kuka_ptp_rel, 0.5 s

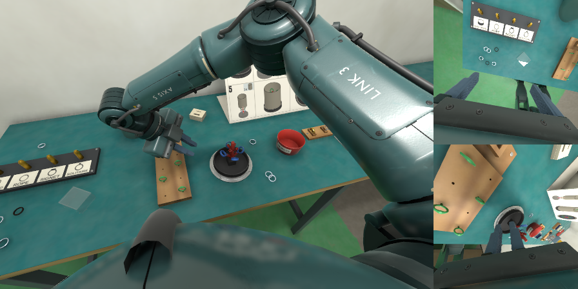R joints 105 -8 -122 78 -78 96 24, 443 -33 97, 6 -59 -81, 79 -46 40, 17. L joints -17 118 30 105 118 -92 27, 388 378 289, 0 0 -100, 0 -100 0, 110. Torso joints 407. Base. Head -15 48. Camera 105 -20 483, 64 -17 -75, -25 -97 0

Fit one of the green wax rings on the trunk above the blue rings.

R: PTP_REL {A1 -5.93, A2 -4.04, A3 3.85, A4 -11.80, A5 -0.47, A6 0.37, A7 -37.01}
R: GRIP(23.5)
